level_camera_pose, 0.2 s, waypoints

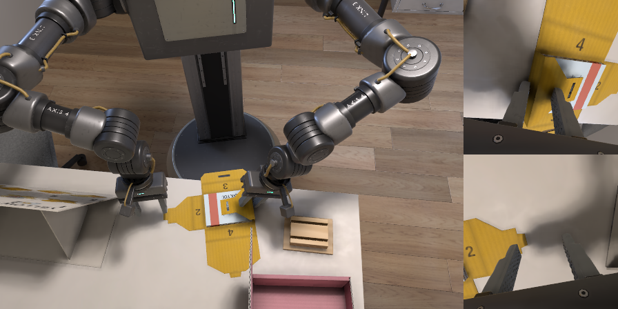R -250 863 363, 0 99 -16, -99 -2 -12, 55. L -2 878 384, -43 90 -5, -90 -43 -11, 29. Base. Camera 905, -5 86 51, 100 5 0
R437716341500599484401498488055 L500719346457590495410457489029 B500500500

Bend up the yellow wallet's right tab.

R435718339486599493402486489055 L500720346458591495410458489029
